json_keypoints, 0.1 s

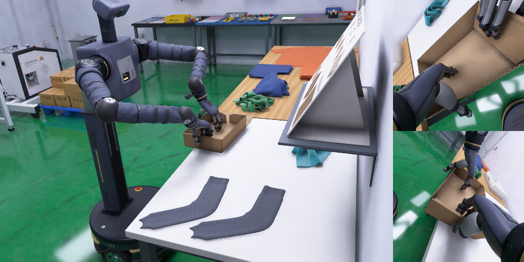R 525 -98 844, 3 13 -99, 12 98 13, 33, tips 15 27 124, 21 75 125, 5 76 125, -13 73 121, -28 65 109. L 486 91 830, -21 2 -98, -97 11 21, 96, tips 15 12 123, 21 -106 124, 4 -107 125, -12 -107 121, -28 -105 102. Base. Camera 1114 -1431 1575, -37 82 -42, 92 38 -8
{"right": {"points": [521.5, -113.0, 963.1, 521.5, -123.9, 840.7, 527.9, -71.5, 847.6], "thumb": [15.0, 27.4, 124.0], "index": [21.3, 75.4, 125.3], "middle": [4.5, 75.9, 125.1], "ring": [-12.7, 73.3, 121.4], "little": [-27.8, 64.8, 109.4]}, "left": {"points": [511.7, 88.6, 947.2, 429.8, 97.7, 842.4, 542.4, 85.3, 817.6], "thumb": [15.2, 11.9, 122.7], "index": [21.0, -106.0, 124.1], "middle": [3.9, -106.7, 125.3], "ring": [-12.3, -106.7, 121.4], "little": [-28.3, -104.7, 101.9]}, "base": [0.0, 0.0, 0.000]}

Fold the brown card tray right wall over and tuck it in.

{"right": {"points": [525.1, -110.3, 954.6, 522.9, -126.7, 833.0, 528.7, -76.2, 836.8], "thumb": [14.9, 29.6, 124.0], "index": [21.3, 74.8, 125.3], "middle": [4.5, 75.5, 125.2], "ring": [-12.5, 73.0, 121.4], "little": [-27.8, 66.2, 109.3]}, "left": {"points": [514.2, 90.3, 935.2, 427.6, 99.6, 834.3, 539.0, 87.7, 804.3], "thumb": [15.3, 12.0, 122.7], "index": [20.9, -105.4, 123.9], "middle": [3.1, -109.2, 126.0], "ring": [-12.3, -106.6, 121.4]}}
